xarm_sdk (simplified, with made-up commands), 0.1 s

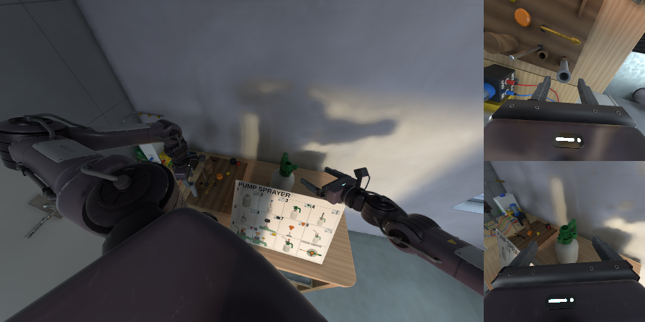R 555 145 320, 25 89 -38, 96 -27 0, 110. L 215 556 178, 0 0 -100, -66 -75 0, 54. Base. Head 48 48. Camera 108 62 808, 44 50 -75, 75 -67 0
right.set_servo_cartesian([554.5, 145.4, 319.9, -179.6, -67.8, 74.1])
right.set_gripper_position(850)
left.set_servo_cartesian([214.6, 556.5, 178.3, -180.0, 0.0, -41.4])
left.set_gripper_position(416)
base.move(0.0, 0.0, 0.0)
head.move(48.3, 48.1)

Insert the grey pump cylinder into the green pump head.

right.set_servo_cartesian([554.2, 145.4, 319.9, -179.6, -67.9, 74.1])
left.set_servo_cartesian([214.8, 556.5, 175.4, -180.0, -0.1, -41.4])
head.move(48.2, 48.1)
